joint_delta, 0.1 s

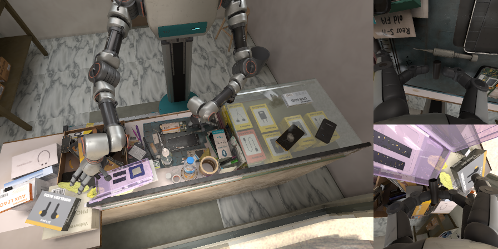R joints 69 25 -54 45 34 -91 61, 767 -502 214, 12 -39 -91, 63 -68 37, 7, tips 0 -16 128, 23 77 145, 0 9 129, -23 77 145. L joints 51 9 -72 70 -134 93 -33, 516 30 4, 0 15 -99, 2 -99 -15, 23, tips 0 21 127, 23 -95 136, 0 -20 130, -23 -95 136. Torso joints 748. Base. Camera 1035 -167 1004, -48 11 -87, 20 98 1

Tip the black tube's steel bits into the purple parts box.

R481513467543459512472493t500514493i500501500m500478485r500501500 L504502500507503507503509t500508503i500493494m500500500r500493494 B500500500
